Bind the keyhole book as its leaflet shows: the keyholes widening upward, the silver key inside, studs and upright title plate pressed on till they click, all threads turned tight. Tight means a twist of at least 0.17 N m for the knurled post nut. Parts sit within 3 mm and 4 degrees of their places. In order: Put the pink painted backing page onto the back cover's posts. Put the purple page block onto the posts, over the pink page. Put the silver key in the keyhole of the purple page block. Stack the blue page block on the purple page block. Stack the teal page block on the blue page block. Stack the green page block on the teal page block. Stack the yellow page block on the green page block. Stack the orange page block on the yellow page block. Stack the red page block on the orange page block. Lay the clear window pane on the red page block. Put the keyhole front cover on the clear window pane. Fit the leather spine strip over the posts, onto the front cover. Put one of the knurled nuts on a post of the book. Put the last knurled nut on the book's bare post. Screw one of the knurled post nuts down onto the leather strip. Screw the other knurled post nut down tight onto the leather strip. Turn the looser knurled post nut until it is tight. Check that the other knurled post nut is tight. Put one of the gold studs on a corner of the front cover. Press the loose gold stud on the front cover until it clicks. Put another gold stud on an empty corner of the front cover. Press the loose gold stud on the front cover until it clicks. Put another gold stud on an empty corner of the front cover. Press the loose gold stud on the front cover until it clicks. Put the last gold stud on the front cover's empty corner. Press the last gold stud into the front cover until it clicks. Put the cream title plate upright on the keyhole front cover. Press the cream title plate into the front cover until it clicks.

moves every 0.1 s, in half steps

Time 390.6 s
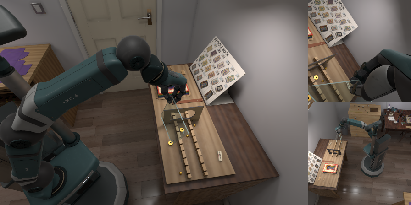C550 R515599332503600492592500540000t515538624i524553625m507552626e413588299

Rt502513495i498495498m499492496
Rt502520492i498492497m499489494
Rt503521492i498491497
Rt502520492
hold
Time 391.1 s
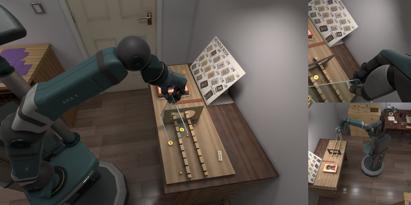C550 R515599332503600492592500540000t516539624i524552625m508551626e413588299

Ri497492496
R501498504504506501500
R502500509510512502500
R505502515516520504500
R504502519519526505500
